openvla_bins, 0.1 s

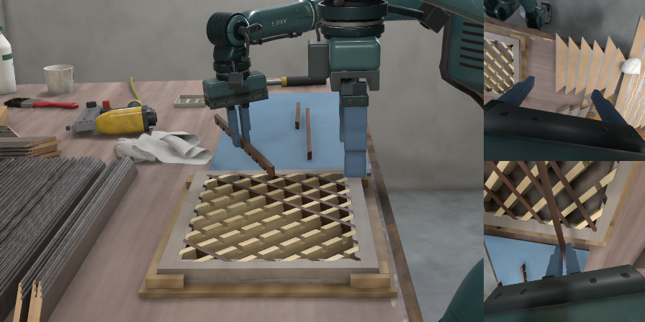R -1 -41 1518, 11 94 33, -95 20 -24, 8. L 116 -15 851, 4 95 31, -8 31 -95, 110. Base. Camera 516, -4 -95 -30

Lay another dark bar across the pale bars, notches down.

131 134 108 128 121 124 0 128 128 128 128 128 128 255 128 128 128
